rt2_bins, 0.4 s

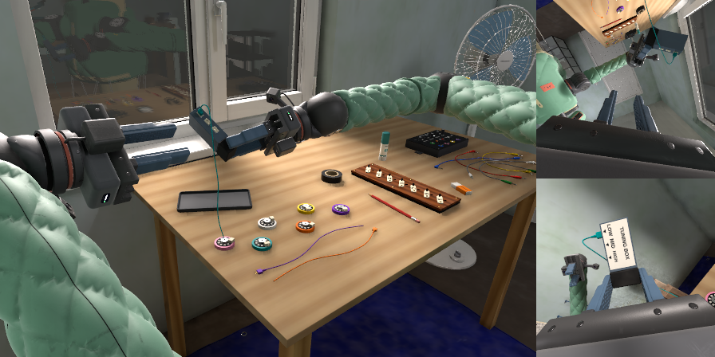R 733 -390 965, 90 40 -19, 18 -71 -68, 45. L 803 -192 1045, -77 -63 -8, 47 -65 59, 30. Camera 710 297 1223, -6 -90 -42, -100 6 2

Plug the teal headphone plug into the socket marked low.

0 131 94 111 91 164 134 173 107 164 130 145 114 132 186
